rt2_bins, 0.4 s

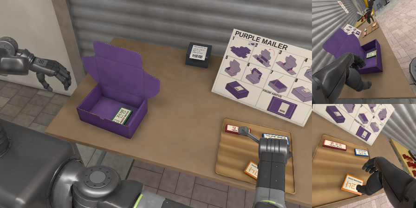R 436 -619 857, 1 0 -100, 90 -44 1, 54, tips 15 13 125, 21 81 126, 4 82 126, -13 82 122, -27 85 110. L 415 194 949, 6 -17 -98, -34 92 -18, 52, tips 15 -13 124, 21 -80 125, 4 -80 125, -12 -81 121, -28 -83 109. Base. Camera -135 -420 1651, 64 23 -74, 35 -94 1

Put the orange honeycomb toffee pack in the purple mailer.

0 126 135 121 128 128 139 59 128 125 128 128 131 128 128 131 128 128 132 128 128 132 127 128 128 128 128 128 128 116 128 128 128 128 128 128 128 128 128 128 128 128 128 128 128 128 128 128
